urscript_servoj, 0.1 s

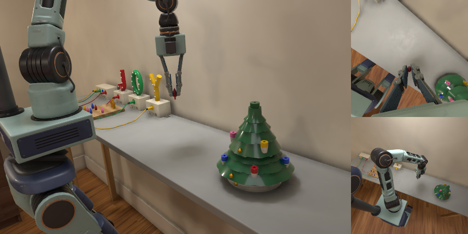R joints -39 21 -68 121 25 54 84, 389 -129 204, 0 1 -100, 79 -61 0, 12. Torso joints 382. Base. Camera -198 -901 438, 57 75 -32, 78 -62 -8
servoj([-0.6732, 0.3705, -1.1861, 2.1094, 0.4357, 0.9372, 1.4734])
rq_move(232)
set_torso([0.382])
set_base([0.000, 0.000, 0.0000])

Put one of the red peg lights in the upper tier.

servoj([-0.4867, 0.4605, -1.1551, 2.0119, 0.5038, 0.9916, 1.4611])
rq_move(239)
set_base([0.000, 0.000, -0.0001])
